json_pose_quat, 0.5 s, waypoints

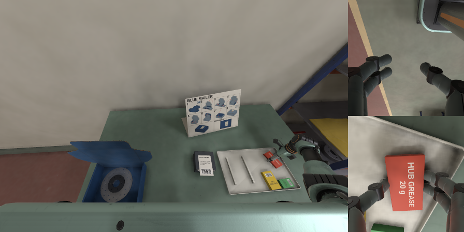R 385 -654 820, 0 0 -100, 40 -92 0, 50, tips 0 -34 145, 12 34 146, -12 33 146. L -145 285 701, -24 0 -97, 0 -100 0, 44, tips 0 31 145, 12 -30 147, -12 -30 147. Base. Head 0 52. Camera 125 0 1596, 62 0 -78, 0 -100 0
{"right": {"position": [0.385, -0.654, 0.820], "rotation": [0.000, 0.979, 0.203, 0.000], "gripper": 0.050, "thumb": [0.000, -0.034, 0.145], "index": [0.012, 0.034, 0.146], "middle": [-0.012, 0.033, 0.146]}, "left": {"position": [-0.145, 0.285, 0.701], "rotation": [0.002, -0.993, -0.001, 0.121], "gripper": 0.044, "thumb": [0.000, 0.031, 0.145], "index": [0.012, -0.030, 0.147], "middle": [-0.012, -0.030, 0.147]}, "base": [0.000, 0.000, 0.000], "head": [0.000, 0.900]}

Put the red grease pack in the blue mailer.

{"right": {"position": [0.385, -0.598, 0.884], "rotation": [0.002, 0.988, 0.157, 0.000], "gripper": 0.035, "thumb": [0.000, -0.021, 0.143], "index": [0.012, 0.024, 0.145], "middle": [-0.012, 0.023, 0.145]}, "left": {"index": [0.012, -0.030, 0.146]}, "base": [-0.001, 0.000, 0.000], "head": [-0.002, 0.899]}
